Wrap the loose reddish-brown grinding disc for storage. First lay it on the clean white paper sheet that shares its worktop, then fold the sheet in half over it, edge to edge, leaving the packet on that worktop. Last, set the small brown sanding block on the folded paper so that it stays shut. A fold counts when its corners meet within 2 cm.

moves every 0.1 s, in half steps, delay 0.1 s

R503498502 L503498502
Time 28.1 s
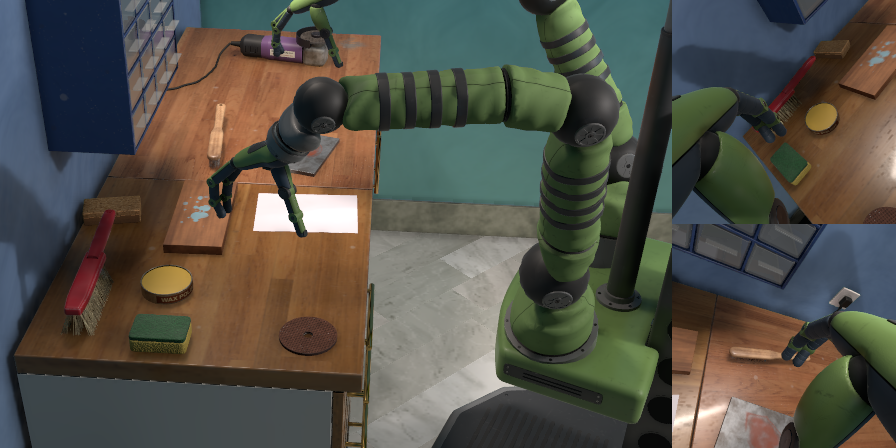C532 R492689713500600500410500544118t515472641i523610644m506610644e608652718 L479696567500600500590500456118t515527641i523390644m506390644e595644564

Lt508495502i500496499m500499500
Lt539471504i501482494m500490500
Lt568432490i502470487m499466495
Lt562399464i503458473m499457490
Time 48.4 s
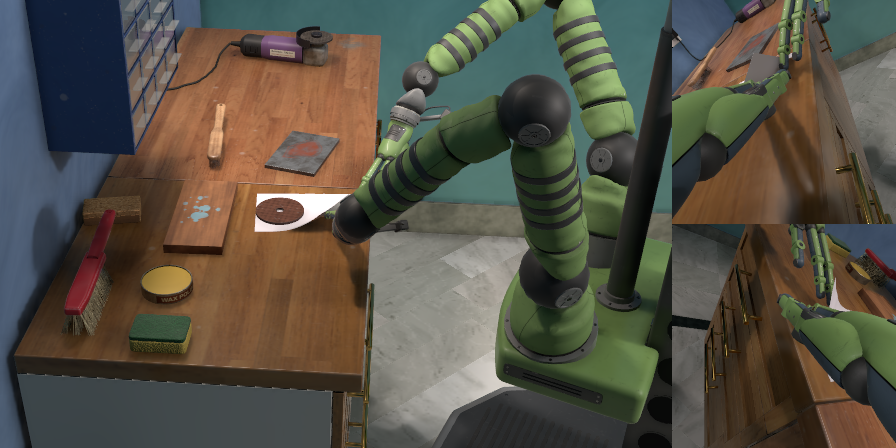C532 R535759701496600493446492416031t563622585i527663612m504674619e627666764 L514763632496599515524515404031t563378585i527338612m504326619e580646567

R419452554500478500500 L509460508488480497500
R407462547507478497500 L509452512484476495500
R404474536512482496500 L507446516481474493500
R407482523516486493500 L502446520479472492500
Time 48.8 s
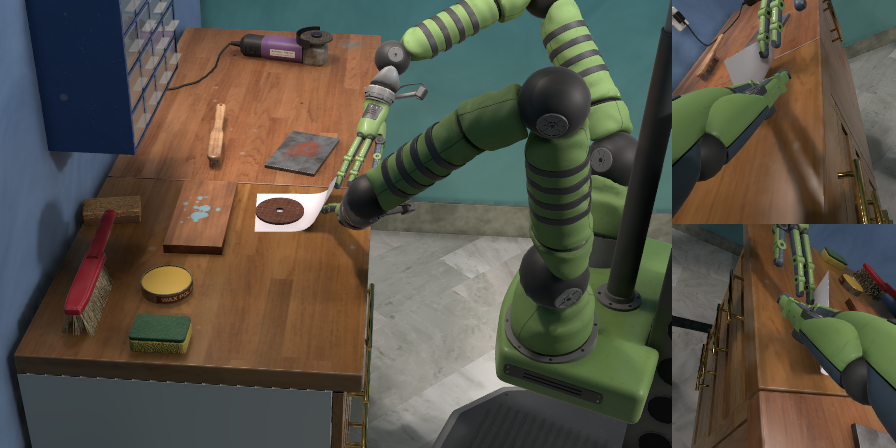C532 R522752709498600494457494410031t563622585i527663612m504674619e617673767 L515756633498600507535507406031t563378585i527338612m504326619e588644570

R417488514516492493500 L487458525482476491500
R428494504515496495500 L470474526485480494500
R438502498512498496500 L459492526490486494500
R444510497 L453506523493488496500
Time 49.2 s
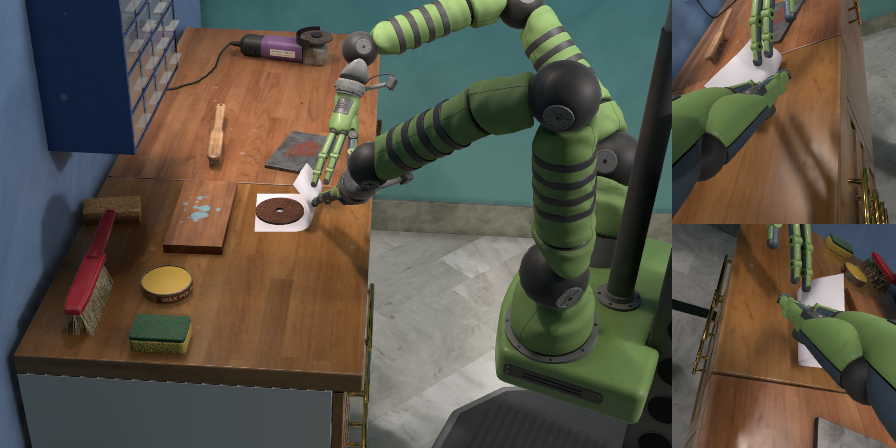C532 R510751711502600502460503408031t563622585i527663612m504674619e605677761 L512751636501600497545497411031t563378585i527338612m504326619e588643571

R450518494508502498500 L455516517495492497500
R455524494505504499500 L458524512494492499500
R464528495505504499500 L464528506
R472530497 L470530503
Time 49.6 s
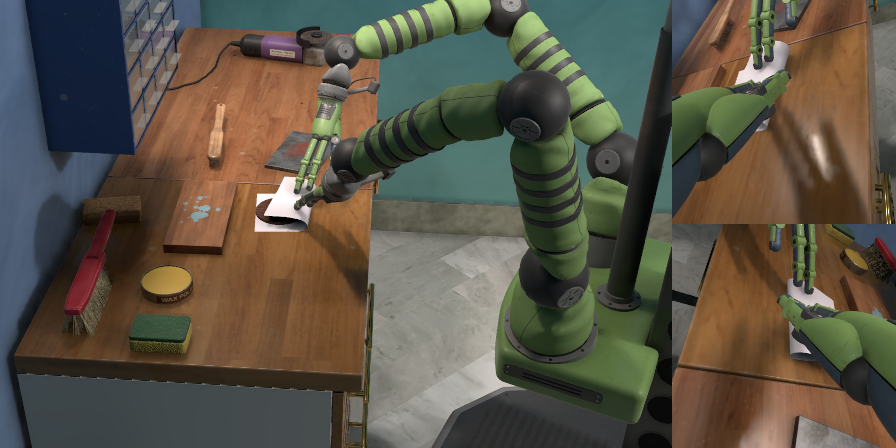C532 R502755711503600505459506409031t563622585i527663612m504674619e597681758 L505754639503600494549493413031t563378585i527338612m504326619e576647568

R479526499 L478528501
R487522499 L487524499500500500500
R493514500
L498506499
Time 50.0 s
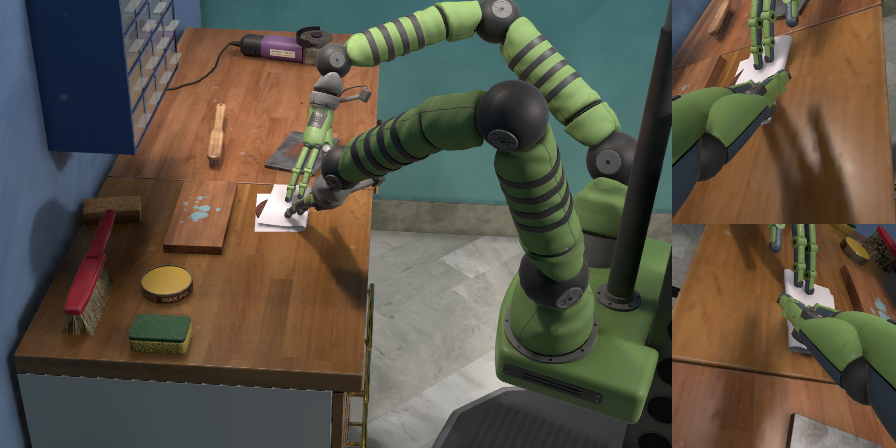C532 R499759711503600506459507409032t563622585i527663612m504674618e594683757 L502758639503600494549493413032t563378585i527338612m504325618e571649566

Lm500501501
Rm500499501
Lm500502502
Rm500499502
R499500497 L504500498
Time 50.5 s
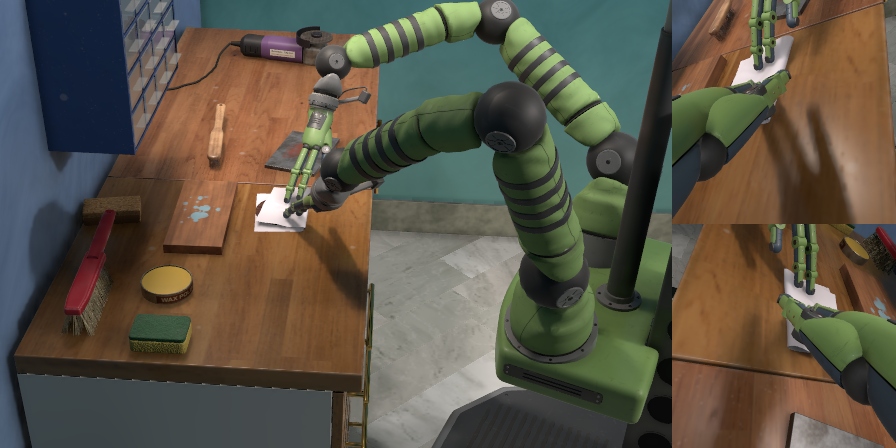C532 R499759711503600505459506409032t563622585i527663612m504675618e594684757 L502759639503600495549494413032t563378585i527338612m505325618e570649566

R494500494 L503500495m499502502
R491500492 L502500492
R487500490m500498502 L502500489
R487500490 L500500488m500503503
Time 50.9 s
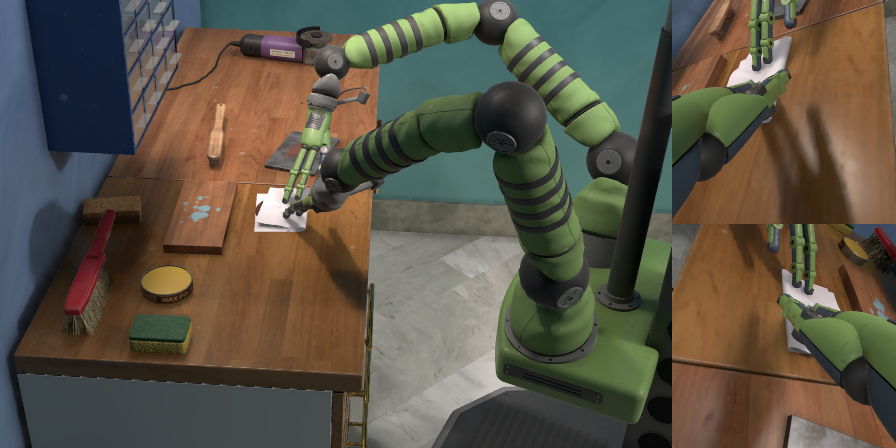C532 R497759710503600505459506409032t563622585i527663612m504675618e593684757 L502759638503600495549494413032t563378585i527338612m504325617e571649566

R486500489 L501500487
R486500489 L501500487
R486500489 L501500487m500503504
R489500491m500498502 L502500489
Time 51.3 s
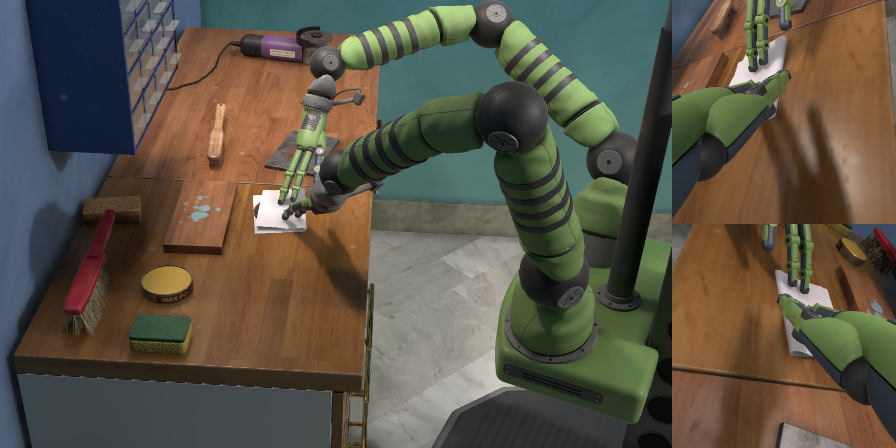C532 R495759708503600505459506409031t563622585i527663612m505674619e590686755 L501759637503600495549494413032t563378585i527338612m504325618e571649566

hold
hold
hold
Rm499499502 Lm500504505
hold
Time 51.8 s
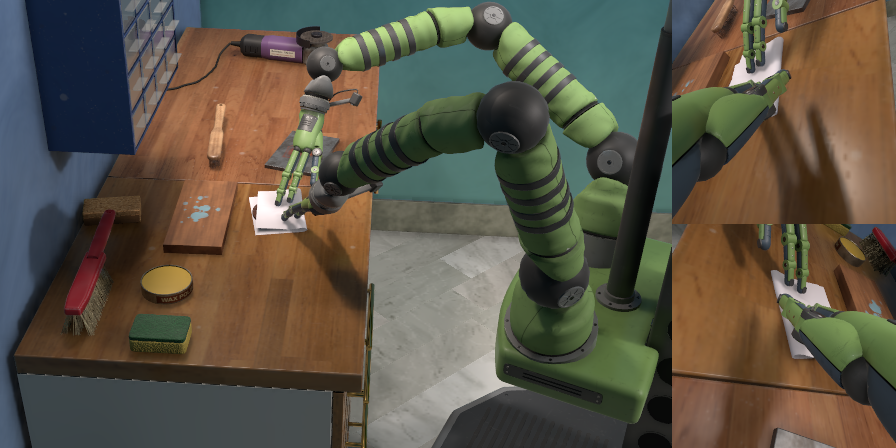C532 R494759707503600505459506409031t563622585i527663612m505674619e589686755 L501759636503600495549494413032t563378585i527338612m504325618e571649566

hold
Rm499498502
L505500496
R501500498 Lm499504504
R499498497m499498502 L504498493
R497498493 L505498491
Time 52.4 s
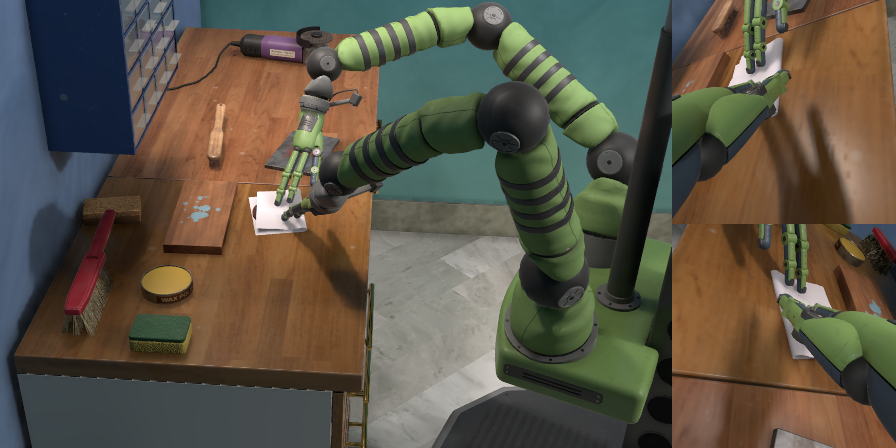C532 R494759707503600505459506409031t563622585i527663612m504674619e589686754 L501759636502600495549495413031t563378585i527338612m504326619e571649566

R494498490 L504498489m500504504
R491500488 L504498489
R491500488 L504500489
R493500491
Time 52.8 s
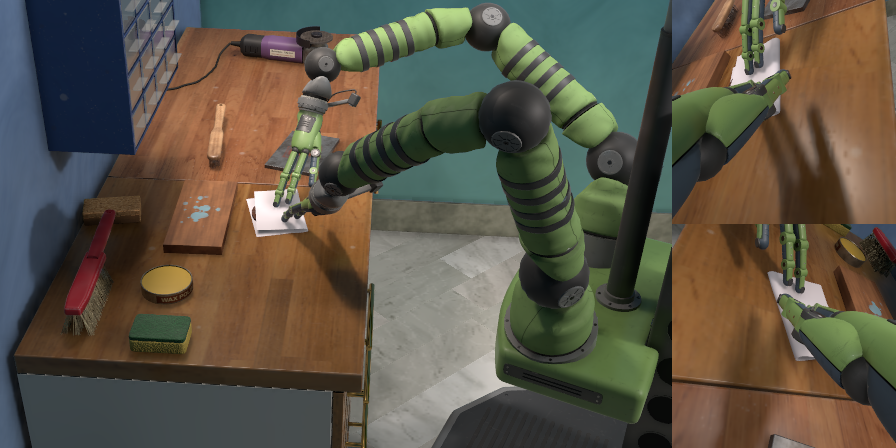C532 R493759706503600505459506409031t563622585i527663612m504674619e588686753 L501758635503600495549494413031t563378585i527338612m504327619e572649566

Rm498498502 L504500493
hold
hold
hold
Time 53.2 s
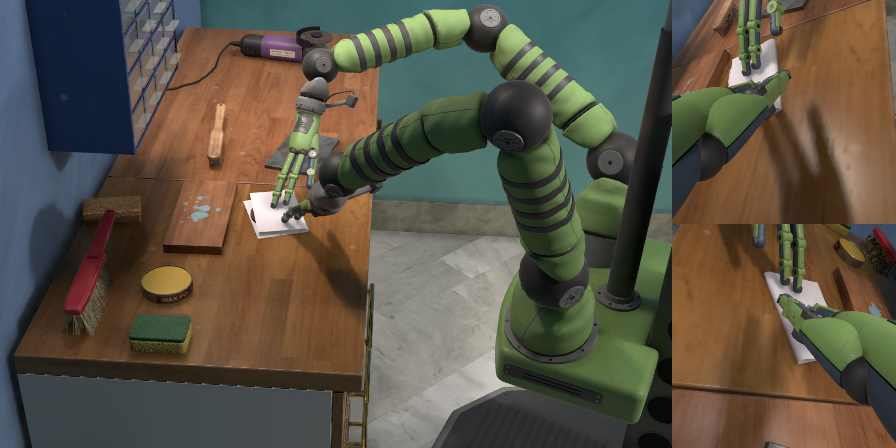C532 R492759705503600505459506409031t563622585i527663612m504674619e587687752 L501759634503600495549494413031t563378585i527338612m504326619e573649566

L506490494497494505500
L509484489496486514500
L512486479496478523500
L512494472494472529500m500499500
L509504473495474527500m500497497
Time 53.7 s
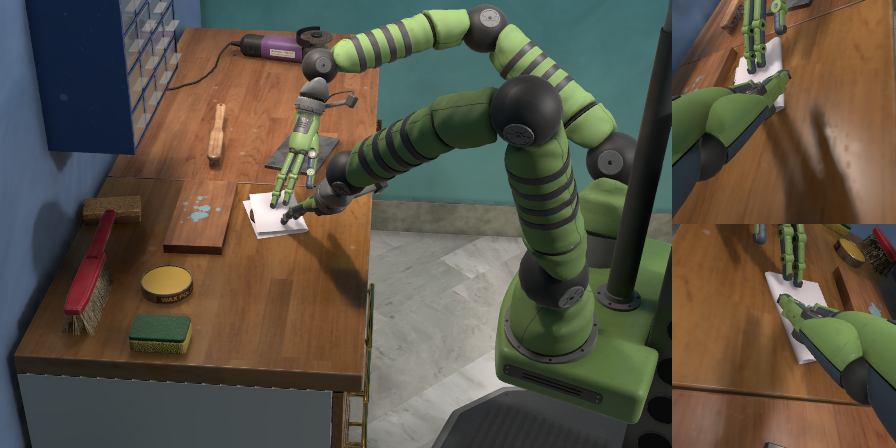C532 R492759705503600505459506409031t563622585i527663612m504674619e587687752 L502757632496600493556496417029t563378585i527338612m504330622e581645569

L508508479497480521500
L505508487498488515500
L504504489500490512500m500499499
L503502490500492512500
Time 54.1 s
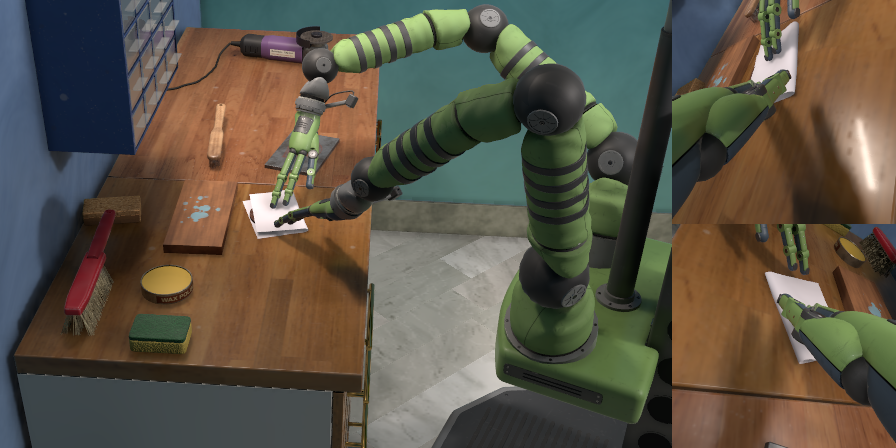C532 R492759705503600506459506409031t563622585i527663612m503674619e587687752 L502758629485598490565502424031t563378585i527338612m504327619e586643572

Rm500498503 L505508491499492509500
L506518494
L506528494e493490551
L505530496e485494545
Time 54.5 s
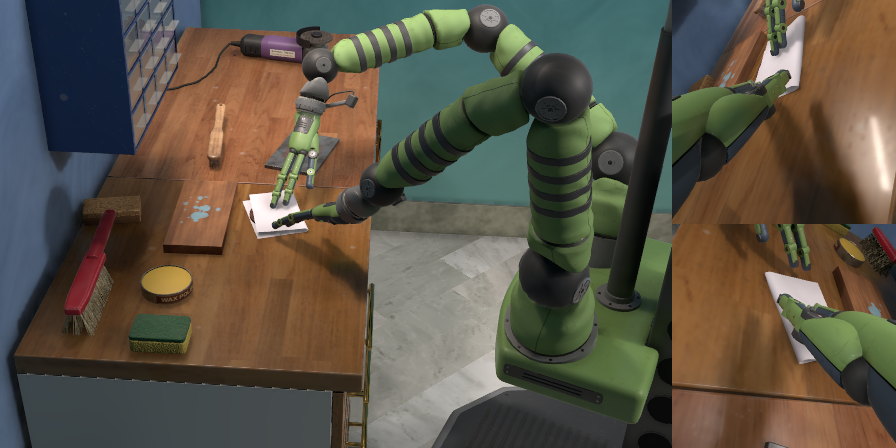C532 R492759705503600505459506409031t563622585i527663612m504674619e587687752 L502760628481598489568505427031t563378585i527338612m504326619e587642579

L504522498e488496532
Rm500498502 L504514498500500500500e491500518
Le497500505
hold
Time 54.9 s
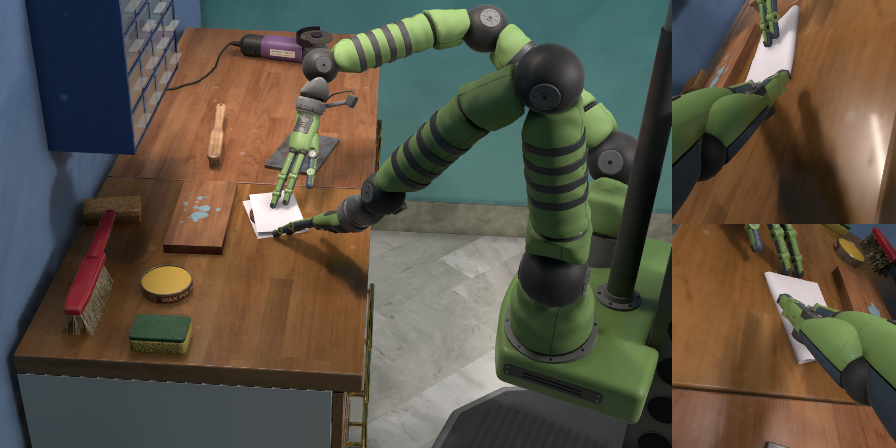C532 R492759705503600505459506409031t563622585i527663612m504674619e587687752 L502764628481598489568505427031t563378585i527338612m504326619e586641583

hold
hold
hold
hold
hold
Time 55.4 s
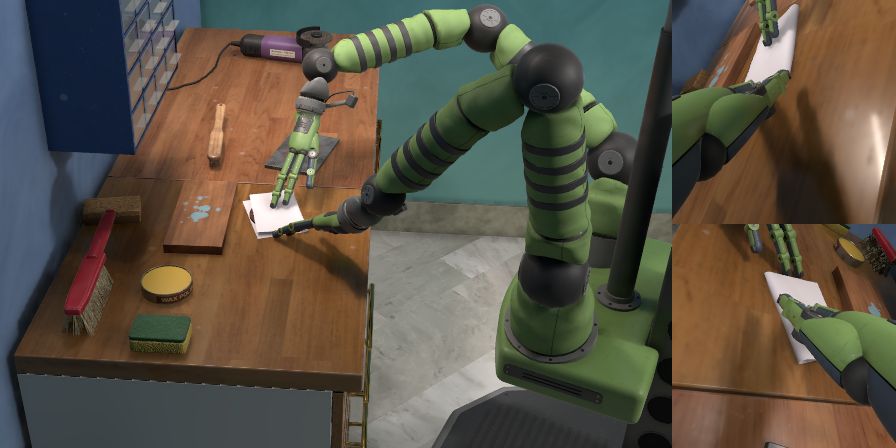C532 R492759705503600505459506409031t563622585i527663612m504674619e587687752 L502764627481598489568505427031t563378585i527338612m504326619e586641583

L503496499
hold
hold
Rm500498502
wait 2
L500490500501500498500
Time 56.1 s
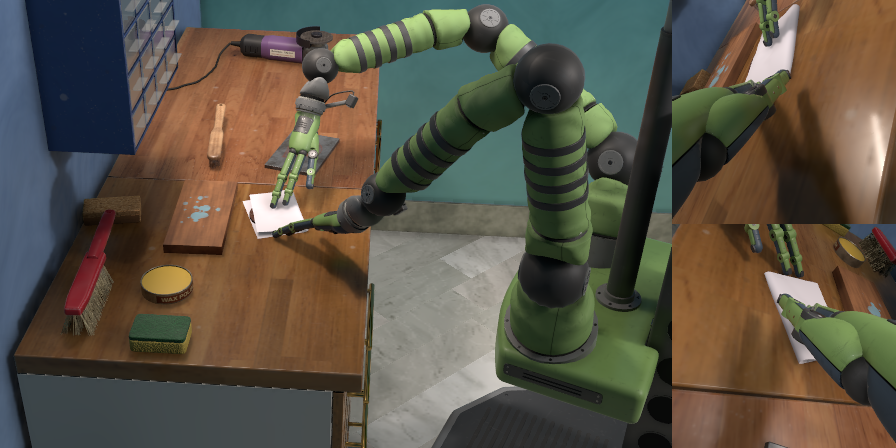C532 R492759705503600505459506409031t563622585i527663612m504674619e587687752 L502764627481598489568505427031t563378585i527338612m504326619e586641583

L500484500502500497500
L499480502503500495500
L499478502501500494500
L501478503501500494500
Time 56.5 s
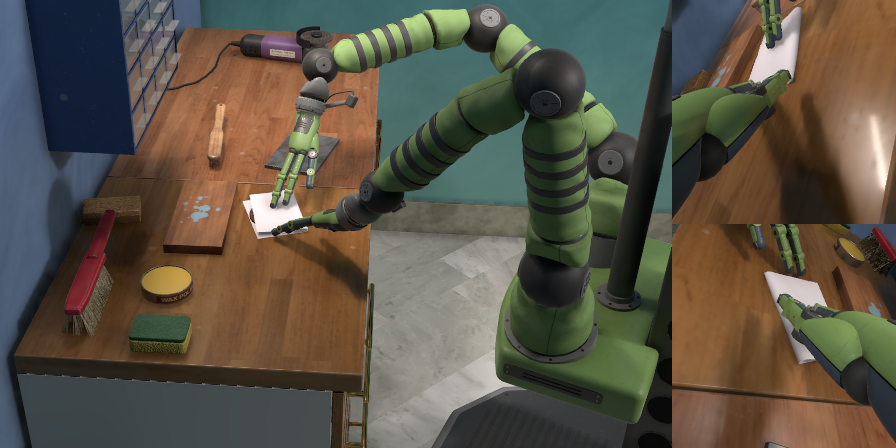C532 R492759705503600505459506409031t563622585i527663612m504674619e587687752 L502762628483598490568504427031t563378585i527338612m504326619e586642576

L499478509501500491500
L493480531503500483500
L484478558505500475500
L476478574507500472500
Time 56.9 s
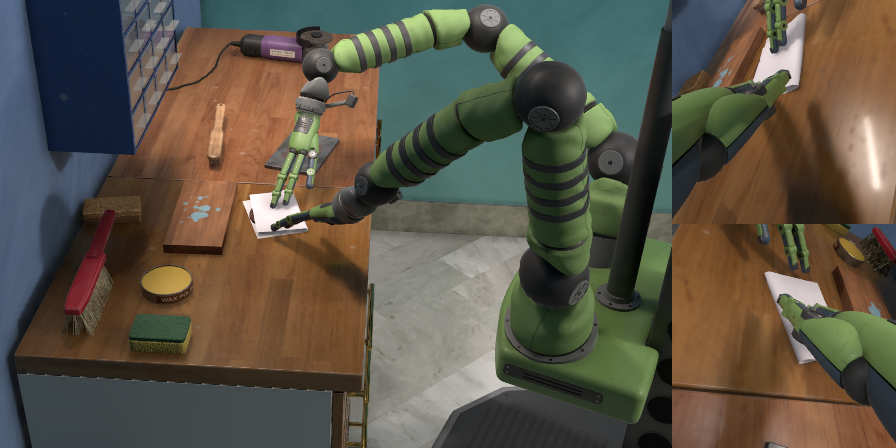C532 R492759705503600505459506409031t563622585i527663612m504674619e587687752 L501759630489599491568501427031t563378585i527338612m504326619e581645570

L477480577507500472500e391552449
L484494558506500478500e406546462
R503498499e496506502 L490510536e430536477
R501488494 L497514517
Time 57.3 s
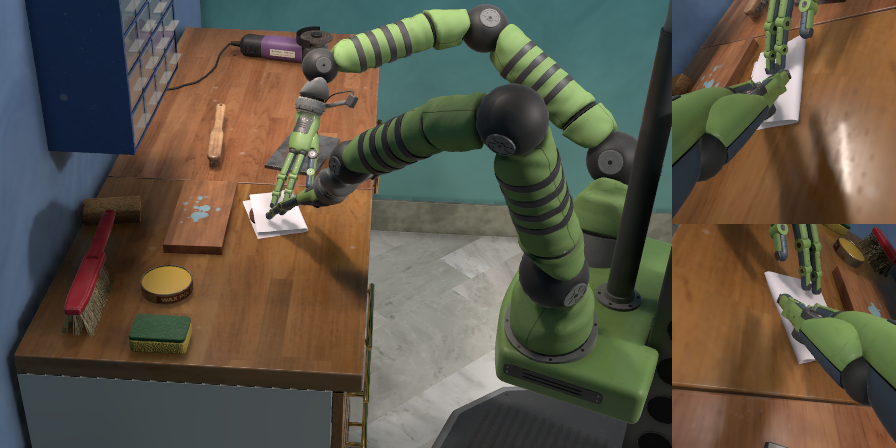C532 R492759705503600505459506409031t563622585i527663612m504674619e587686753 L498757641503600494568494427031t563378585i527338612m504326619e567652563

R499478483
R494478459
R487484436502498501500m500500499
R484494418m500501498
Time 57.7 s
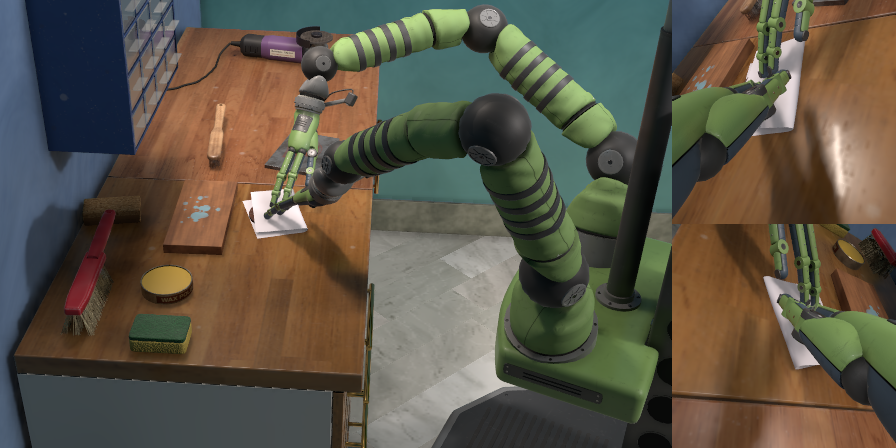C532 R491756702503600506459507409030t563622585i527663612m504672621e586686750 L498759643504600495568494427032t563378585i527338612m504325618e565653563

R480498409500498500500m500502498
R480498404m500499501 Li503498498m500502502
R482502401500496500500i501504496m502501499 Li505497497
R489512414i503505495m503504496 Li507494493m506501501
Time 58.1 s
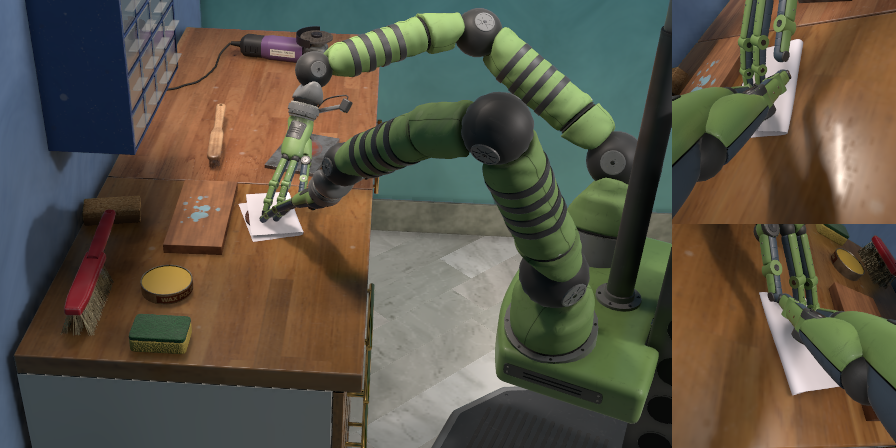C532 R487755690502600505458505409026t563622585i525660615m501665627e581687743 L498759641504600496571494429029t563378585i523341616m492328620e567652563

R494526436i501502498 Li503498497m515497498
R498530457i501502497m506514488 L505502515497514498500i502499498m522495498
R502536469i500501498m507516486 Lm527494497
Ri500501498m508517484 L508502519m531494497
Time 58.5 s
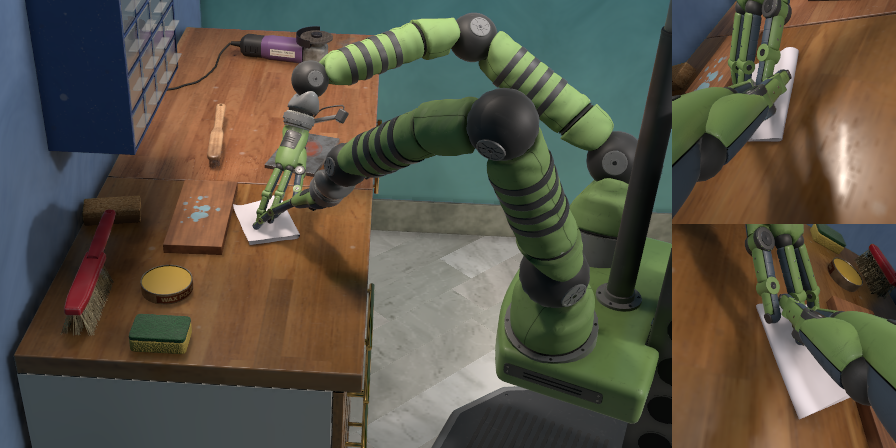C532 R485757682500600503457503410023t563622585i527661614m499660632e579688741 L497758640504600497573495432028t563378585i528339613m480331621e567651564

R505528480i500503495m509518481 Lm535493496
Ri501503496m510519479 Lt499499500m540493496
Ri501502498m510519478 Li499499500m544493496
Ri500503497m511517480 Lm549493495
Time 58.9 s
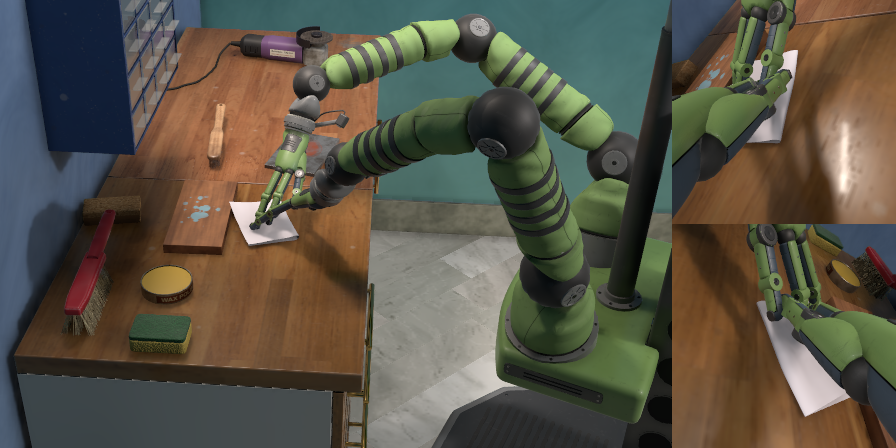C532 R485759682499600501457501410028t562622585i528664610m500665627e579689742 L497758640504600496574494433029t564379585i528338612m474331619e568651564

Ri500501499m512518478 Li499500500m553494495
Rt501500499i499498502m512518478 Lm556494495
Ri499497504m512518478 Lm556494495
Ri500498503m512517478 Lt497499500m556494495
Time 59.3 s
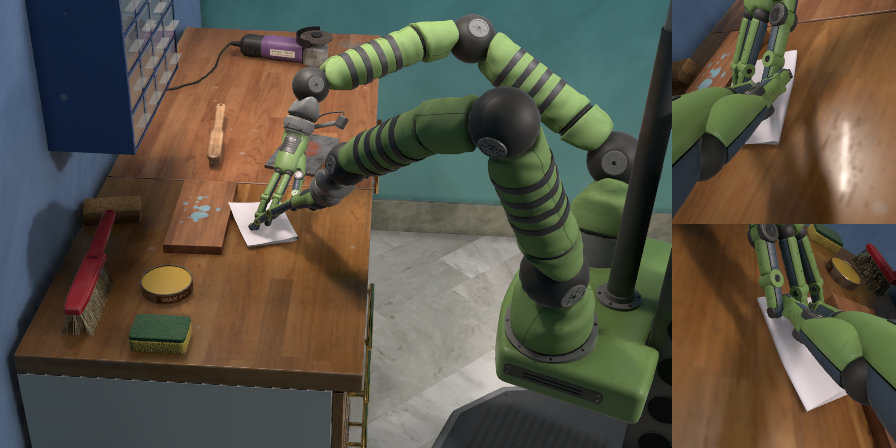C532 R485759682500600501456501410029t561623584i527664609m502669624e579689742 L497758640504600496575494434029t564379585i527338612m474330618e568651565

Rt501500500m512518476
Rt500500501i500497503m512518473 Lt496498499m556495496
Rt502499501i501497504m506511482 Lm547501500
Rt503499501m504512481 Lm548502502
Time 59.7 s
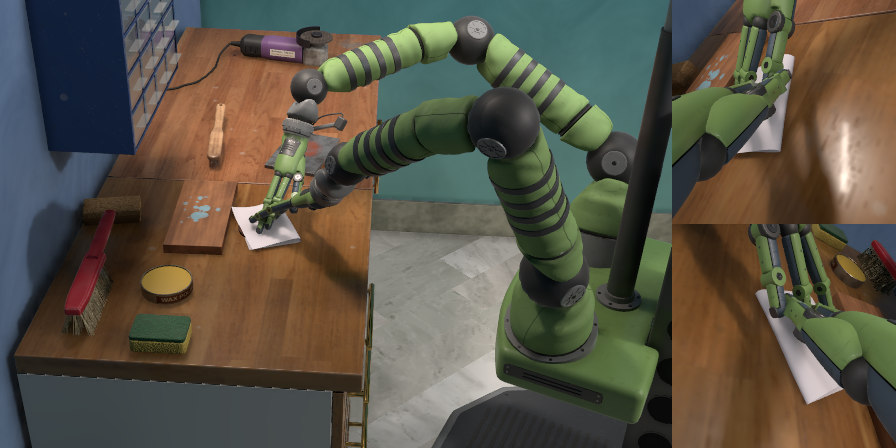C532 R485760682502600502457503410032t560623585i526664610m513676616e578689741 L497758640504600496574495433032t564378584i528340614m482322610e568651564

Ri501497504m502511482 Lt496499500i498497496m547503503
Rm499511483 L508500519i498496495m544507508
R506492490t503499500i501497503m497510484 L508494519t496499501i498494493m545507507
R508484498i502497504m496510486 L508488519t495499501m544509510
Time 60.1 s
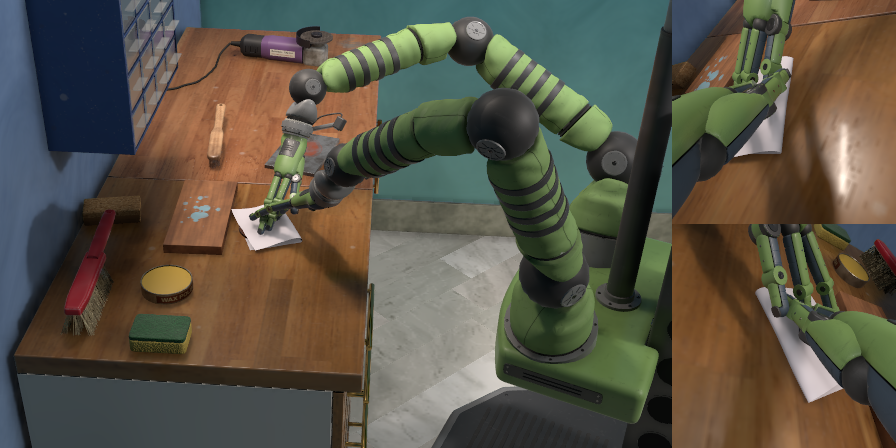C532 R486761682503600503458504409033t562622585i526664611m515678614e578690741 L497758640504600497573495432032t563378584i528342617m485320608e568651564

R509476512t505498500i502496504m495509487 L509484512i497493492m544508509
R511472525t503499500i502495505m493509487 L511484504t495498500i497493491m544509511
R511476539t504498500i503496504m492510485 L514488488i495492490
R511484551t505498500i503496505m490510485 L517494471t494497500m539512512
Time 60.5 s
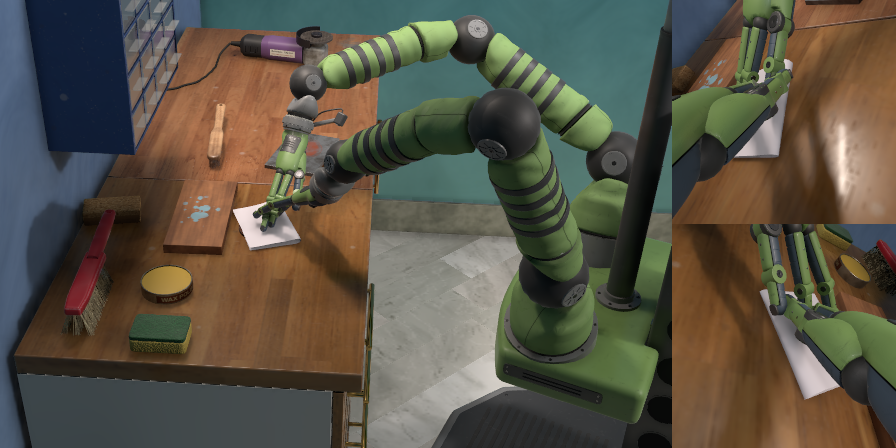C532 R487758684504600505460506409031t561623585i526663611m515676616e580688742 L498756641504600496571494430034t566379585i532340614m493320609e569650564

R512490558m487510486 L519500456t492497500i493493493m534514514
R508494565t508497500i501494507m484509487 L520502442t493497500i486494493m533520518
R504496556t505498500i501492509m481507491 L520508442t496499500i482495494m524521521
R498502550t499501500i500489514m479506492 L518514446i479495495m523525524
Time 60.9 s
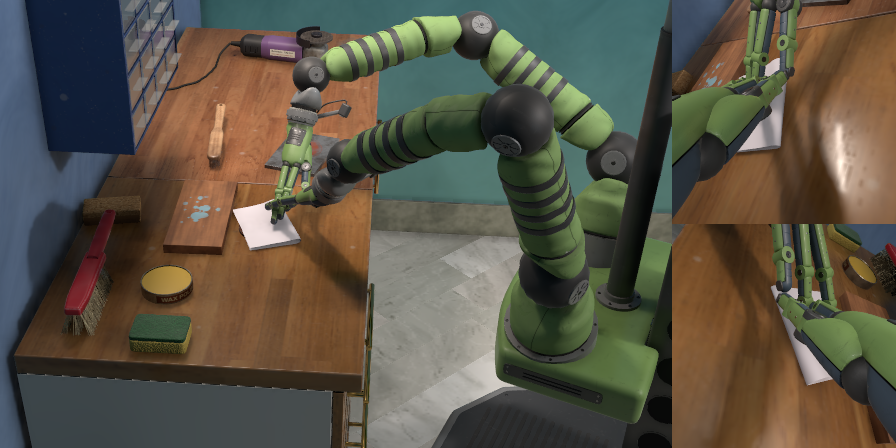C532 R489757690503600508465508407038t566621585i529669603m519679611e582687744 L500755635503600495567494426035t559377585i540338610m515315603e576648565

R495508539t496502500i499485518m477505493 L515520460t501500500i477496496m521526525
R502510513i500495506m488498502 L509518482i490500500m505512512
R504512505t499500500i499503496m503492511 Lt502501500i496504505m492498500
Rt499500500i499505495m507492511 Li498503504m489498500
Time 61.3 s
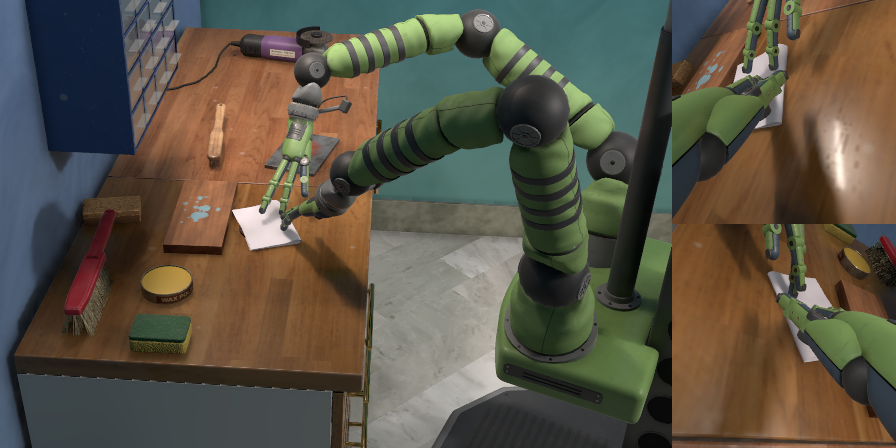C532 R489758695503600507461507408032t563622585i528658617m496681609e583688747 L501758630503600496567495426029t560377585i529332605m525334625e578647565

Ri499504496m507495507 L507506492t502501500m489498499
Li499502503m492499500
Rm501498502 Li499502503m493499499
Rm501498502 Li499503504m492500500
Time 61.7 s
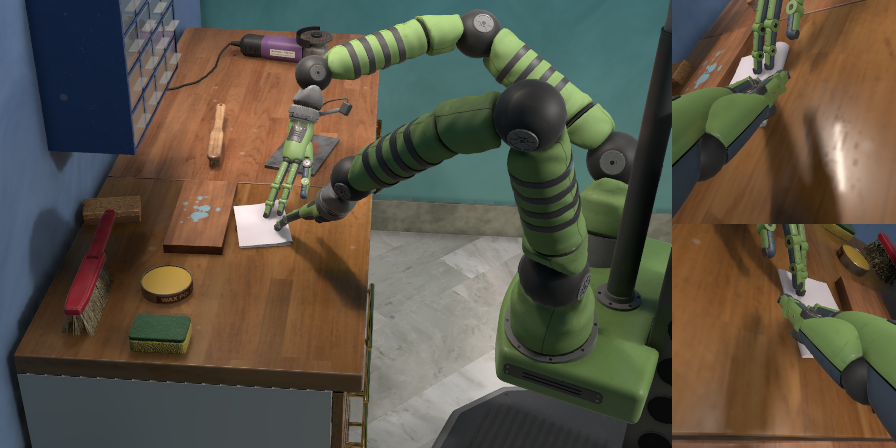C532 R489759696503600506460507408032t562622585i527663612m503675617e583688747 L501759630503600496567495426032t563378585i528335609m514327619e577648564

Rm501498502 Lm486501501
Lm487502502
Rm500498503 Lm490503503
hold
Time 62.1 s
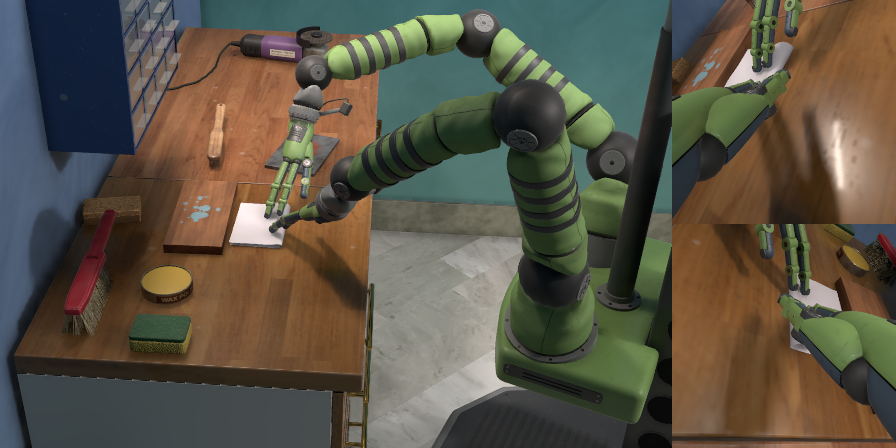C532 R489759695503600506460507408031t562622585i527663612m505674618e583688747 L501759630504600495567494426032t563378585i527338612m500325617e577648565

Lm498503504
Lm500503504
R506500501m499498503 L509496496m501504504
R512500500 L515496495m502504504
R517500499m499497503 L522498494m502504504
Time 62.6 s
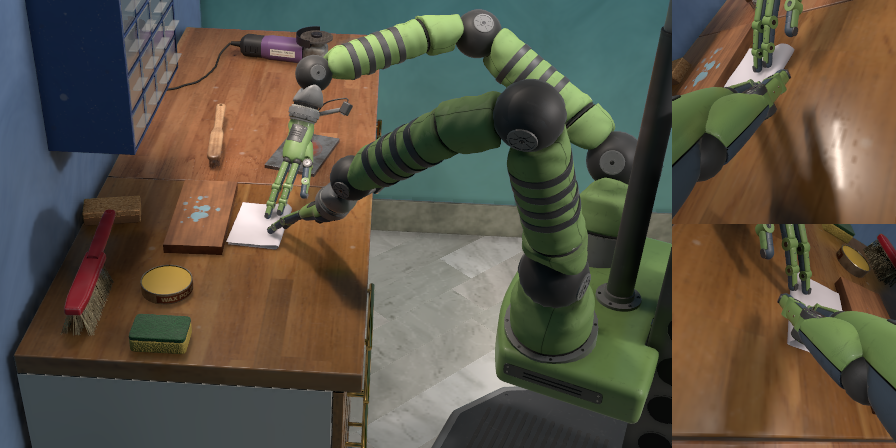C532 R489759695502600506461506408032t562622585i527663612m505675618e583688748 L502759630504600495567494426031t563378585i527338612m500326618e578647566

R520500498m499497503 L524498496m503503504
R517500499m499497503 L519498495
Rm499497503 Lm502503505
Lm502504505
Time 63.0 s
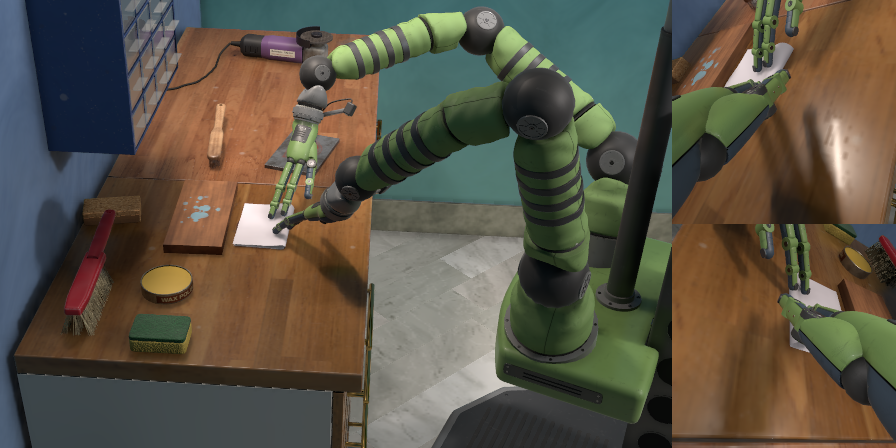C532 R492759695502600506460506408032t562622585i527663612m504674618e585686749 L504759629504600495567494426031t563378585i527338612m502325618e581645570

Rm500497503 Lm502505505
Lm503503504
Rm501497503
R502494501501502498500
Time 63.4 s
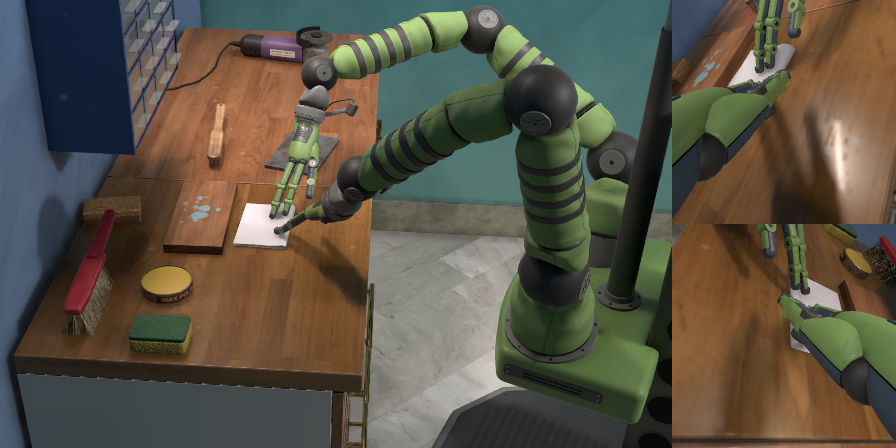C532 R492759695502600506460506408031t562622585i527663612m503674618e585686749 L504759630503600496568495427031t563378585i527338612m503327621e582644571

R503480499501506498500m501497504 Lm502500499
R511470502501510498500 Lm502500498
R531468502502514501500 Lm502500498
R552476506500518500500m500502498 Lm502501499
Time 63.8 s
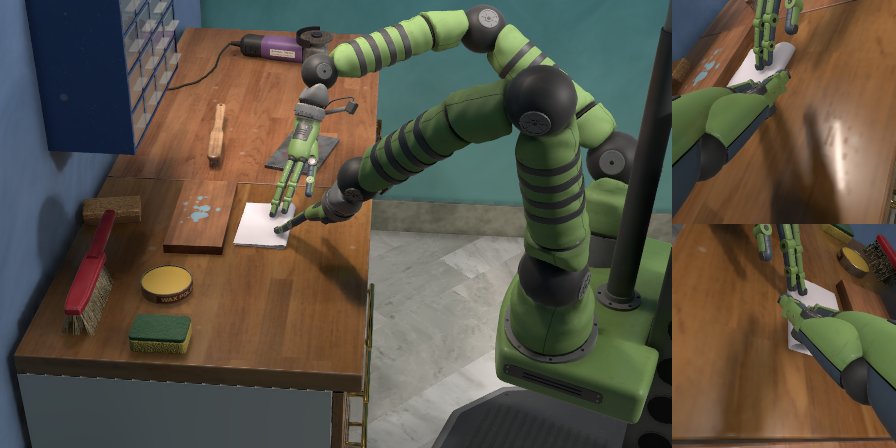C532 R492756695503600506457507410030t562622585i527663612m504671622e587683748 L504759630503600496568495427031t563378585i527338612m504326620e582644571

R569486509500520500500 Lm502499497
R568498508500518500500m500502497 Lm501498495
R552512506500512500500 Lm501497493
R531522502 Lm501496492
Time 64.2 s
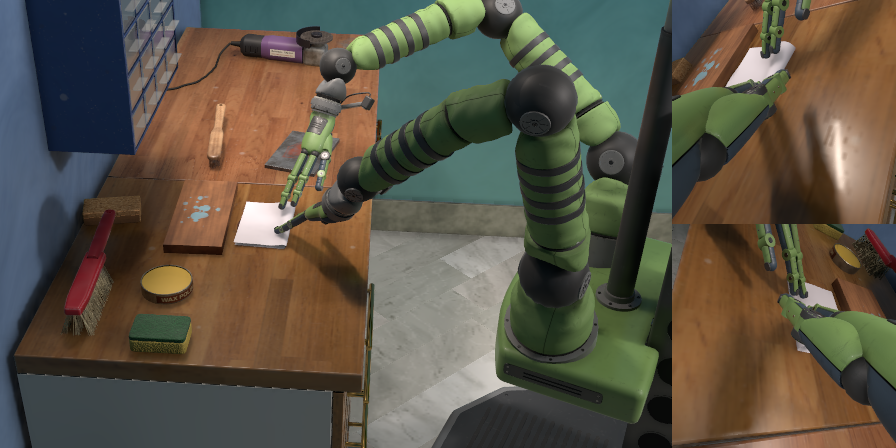C532 R502754696504600506449507414031t562622585i527663612m504673619e597675751 L504759629504600496568494427032t563378585i527338612m505325617e582644571

R515530502 Lm500500499
R506528501 L504492498498502499500m499501503
R503520499 L503482499498506499500
L498466499498514499500m499503505
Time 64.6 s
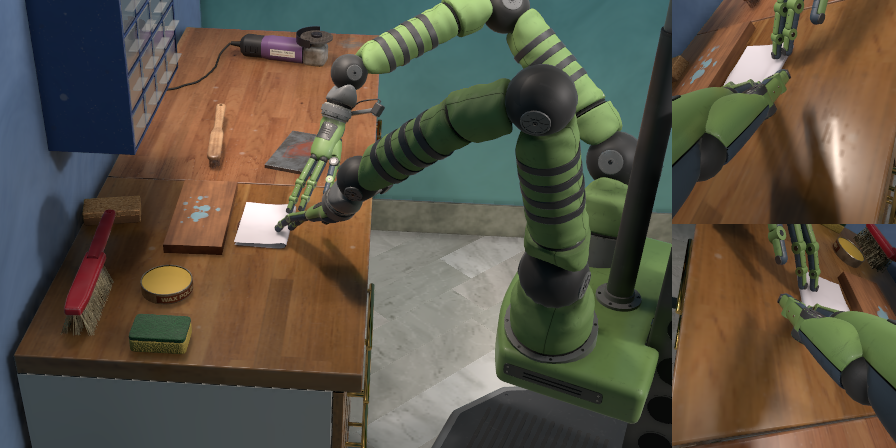C532 R504759697504600505447507415031t562622585i527663612m504674618e597676752 L505759629505600495567493426032t563378585i527338612m505323614e582644572

L485450494497524498500
Rm500499501 L466440487495532497500
L438438475495540497500
Rm500499502 L418440465493546496500
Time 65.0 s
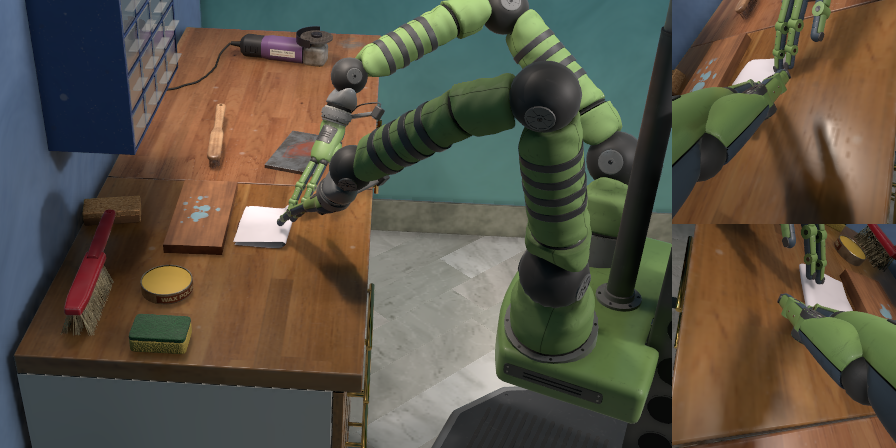C532 R504760697503600505447506415031t562622585i527663612m504674618e597676752 L501751628505600492557491419031t563378585i527338612m504326619e581645569

L405442457493548496500
L401444455490548497500
L405446457490546497500
Rm500498502 L415452463492542498500
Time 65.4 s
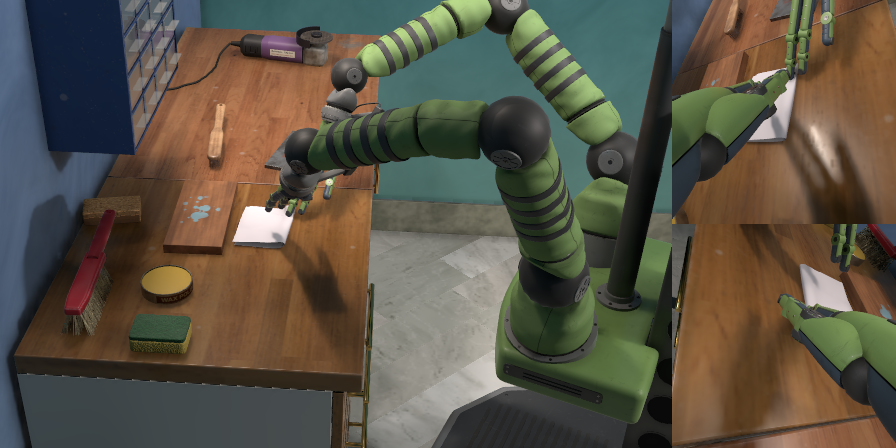C532 R504760696503600505447506415032t562622585i527663612m504675618e597676752 L487742622504599487534487407031t563378585i527338612m504326619e565656555

L435462473494534499500
L456474481497524498500
L477484491
hold
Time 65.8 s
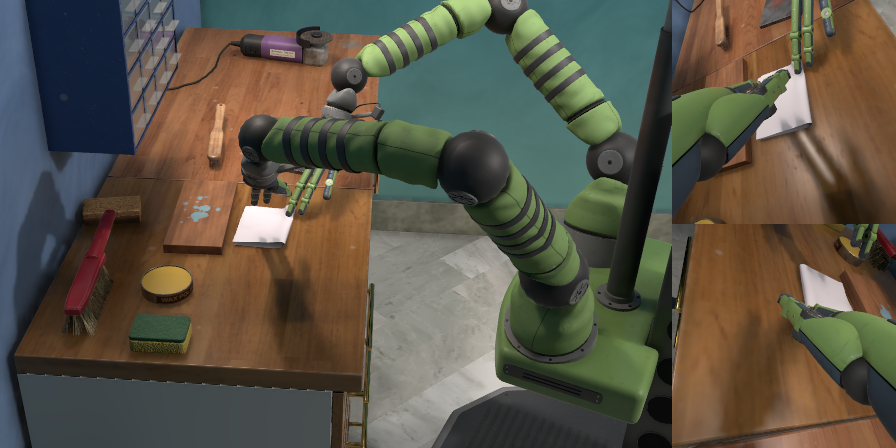C532 R504760696503600505447506415031t562622585i527663612m504674618e597676752 L476737617503599484517483403031t563378585i527338612m504326619e555664551

Rm501498502
hold
L503498499
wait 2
Lt502501500i500501501
